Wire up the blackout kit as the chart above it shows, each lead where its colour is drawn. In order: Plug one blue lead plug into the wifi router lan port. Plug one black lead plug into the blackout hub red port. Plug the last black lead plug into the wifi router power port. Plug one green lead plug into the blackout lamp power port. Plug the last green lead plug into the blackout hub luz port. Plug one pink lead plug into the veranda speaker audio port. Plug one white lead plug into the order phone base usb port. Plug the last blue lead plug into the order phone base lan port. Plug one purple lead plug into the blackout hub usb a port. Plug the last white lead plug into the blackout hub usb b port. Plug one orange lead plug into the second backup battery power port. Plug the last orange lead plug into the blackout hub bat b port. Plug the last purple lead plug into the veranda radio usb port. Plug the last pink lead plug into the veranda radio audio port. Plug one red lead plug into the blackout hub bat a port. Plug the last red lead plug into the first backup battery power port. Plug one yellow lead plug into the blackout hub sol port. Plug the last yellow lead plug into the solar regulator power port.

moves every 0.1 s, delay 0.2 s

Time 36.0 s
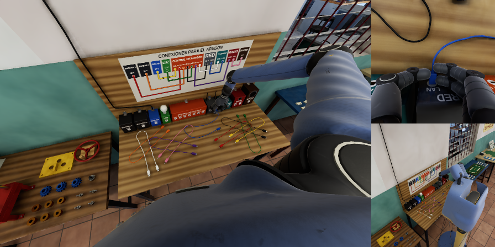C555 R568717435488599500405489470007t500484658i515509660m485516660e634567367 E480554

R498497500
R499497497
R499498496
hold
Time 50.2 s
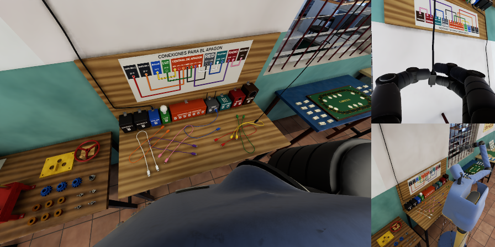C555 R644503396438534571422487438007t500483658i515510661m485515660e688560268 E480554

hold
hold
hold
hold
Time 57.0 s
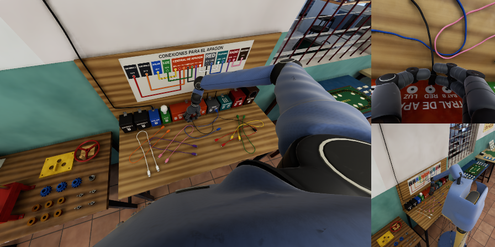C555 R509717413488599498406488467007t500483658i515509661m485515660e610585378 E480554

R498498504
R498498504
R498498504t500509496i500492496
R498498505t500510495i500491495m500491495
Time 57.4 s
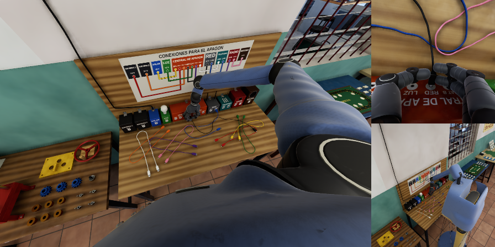C555 R509717415488599497406488467007t500483658i515509661m485515660e609585378 E480554

R498498507t500511494i500490494m500490495
R498498507
R497498508
R497498508
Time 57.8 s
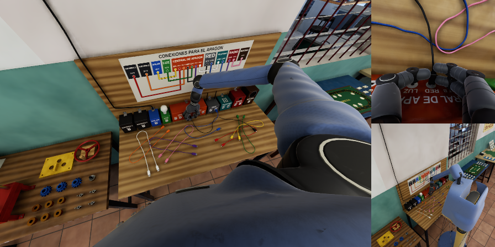C555 R508717417488599497406488467007t500483658i515509660m485515660e608585379 E480554

hold
R497497506
hold
hold
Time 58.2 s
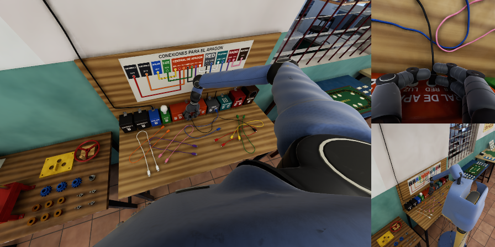C555 R508717418488599497406488467007t500483658i515509660m485515660e607585380 E480554

R498497502
R499497498e500497501
R499497498
hold
hold
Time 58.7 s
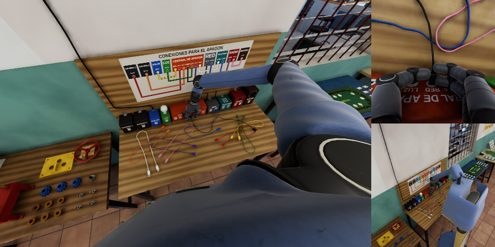C555 R508717417488599498406488467006t500483658i515509660m485515660e608584379 E480554

R499497499t500509495i500492495m500491495
Rt500503498i500501498m500498498
Rt500495500i500510499m500505499
Rt500493502i500511500m500507500
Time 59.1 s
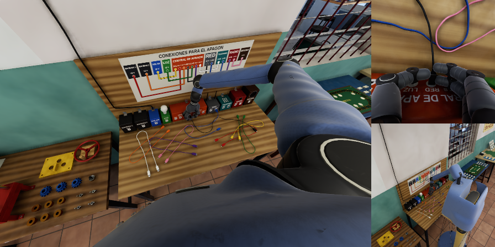C555 R508716417488599497406488467007t500483658i515509660m485515660e608584379 E480554

Rt500493502i500511500m500507500
Rt500496500m500504500
Rt500499499i500503500
hold
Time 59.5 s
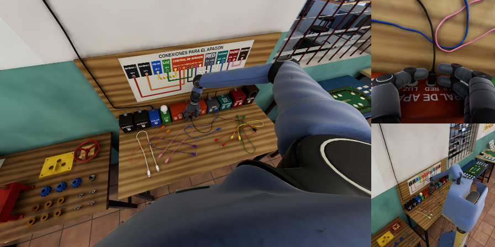C555 R508716417488599497406488467023t500476660i515521660m485522660e608584379 E480554

hold
hold
R501492496
R503481491500502499500
R512473483500507497500
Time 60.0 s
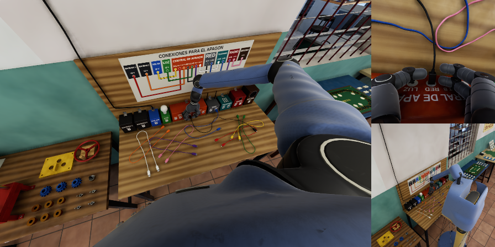C555 R509714416488599497406488468025t500476658i515523660m485523660e608583379 E480554

R525473474501515495500
R540480474501519495500
R553490481500518497500e541491477
R560498488499517498500e544491473
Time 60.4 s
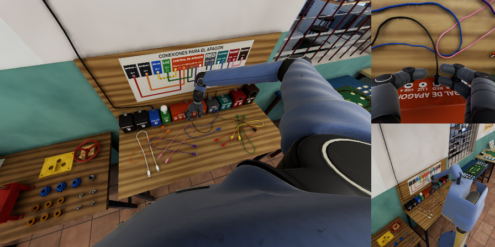C555 R522705407494600501401494488025t500476658i515523660m485523660e619579374 E480554

R563500491499516499500e545493469
R563500491499516499500e544493467
R562498491499516499500e542491466
R562498490499516499500
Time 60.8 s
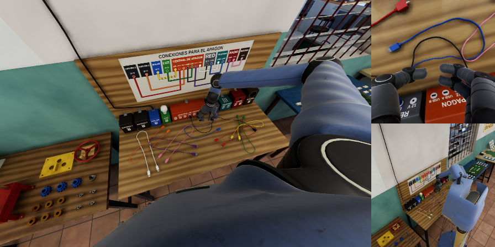C555 R545706404495600501401495510025t500476658i515523660m485523660e638575361 E480554

R562499490500516499500
R563499490500516499500
R562498491499516499500
R562499491499516499500
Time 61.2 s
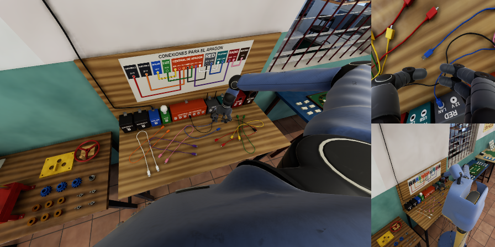C555 R576705400497600502407496536025t500476658i515523660m485523660e656571345 E480554

R562499490499516498500
R563499490500516498500
R561499491500515499500
R563499491500516499500
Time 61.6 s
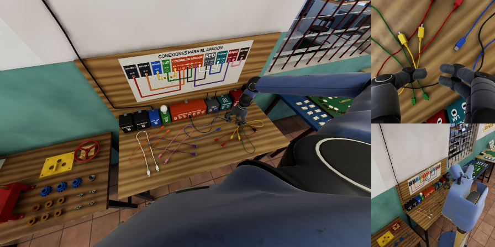C555 R599706396499600501416498555025t500476658i515523660m485523660e667566329 E480554

R562498491499516499500
R560503491499515499500
R557511491500515499500
R548517492500512500500
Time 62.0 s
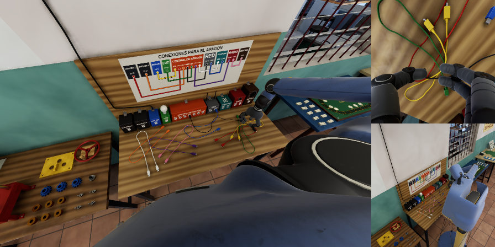C555 R629707393500600500434500575025t500476658i515523660m485523660e675562316 E480554

R533518495500508500500
R518514497500505499500
R506506498
hold
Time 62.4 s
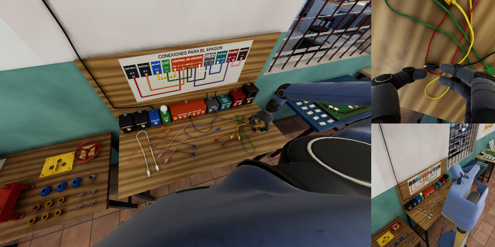C555 R641714391500600499442500582025t500476658i515523660m485523660e676561312 E480554

R499497498501500500500
hold
hold
R505505491
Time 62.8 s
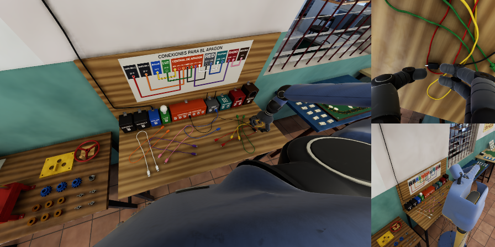C555 R642715391500600500443500582025t500476658i515523660m485523660e677561312 E480554

R509512484
R507515487
R502515494
R499511499
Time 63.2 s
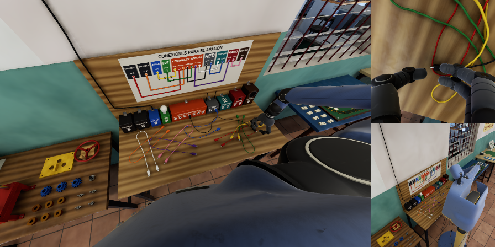C555 R645719387500600500442500582025t500476658i515523660m485523660e677561311 E480554

R499506499
R496501497
R492500494i500500501
R485500492m500500501
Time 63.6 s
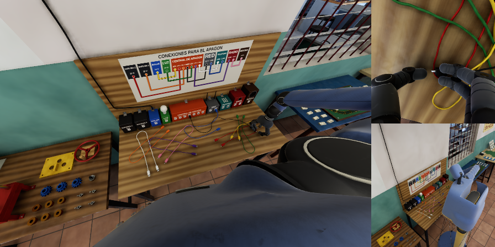C555 R644723386500600500443500582024t500476658i515522659m485522659e677562312 E480554

R480500490
R480500491
R485500492
R492499496i500502502m500502502
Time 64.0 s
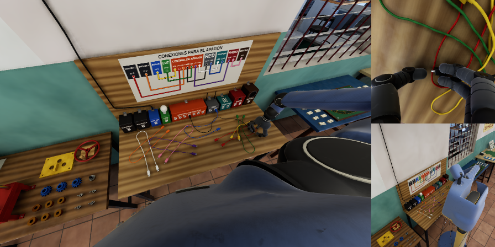C555 R638723384500600501443500582024t500476658i515522659m485521659e676562313 E480554

R499498498
hold
Rm500502502
Rm500502501
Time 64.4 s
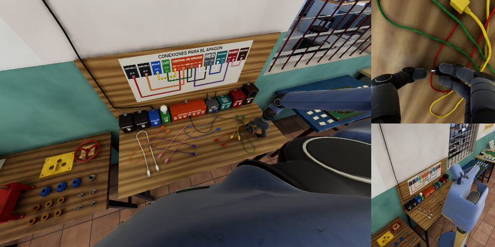C555 R636722383500600501442500582024t500476658i515522660m485522660e676562312 E480554

hold
hold
hold
Ri500501500m500503501
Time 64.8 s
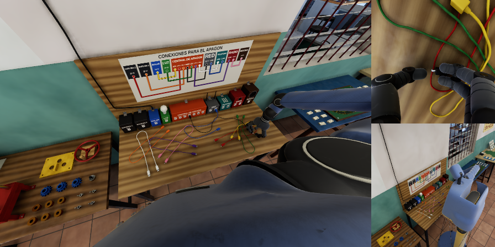C555 R636722383500600500442500582024t500476658i515522661m485522660e676562312 E480554

hold
R499491500500501500500
R499478500500504500500
R498472501500515500500m500499500
R496476503500529500500i500499500m500498499
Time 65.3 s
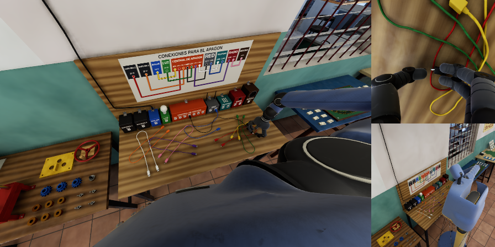C555 R636719383500600501445500583026t500476658i515523660m485524661e677561310 E480554

R494482505499539500500
R494486506499544500500
R495488506499544500500
R495489506499544500500
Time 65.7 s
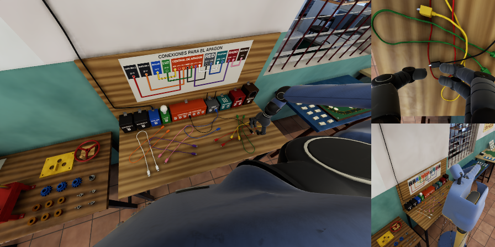C555 R634711386500600501494499600025t500476658i515522660m485523660e678559309 E480554

R495494506499543500500
R494503505499542499500
R495513504499535498500
R496522503499525498500
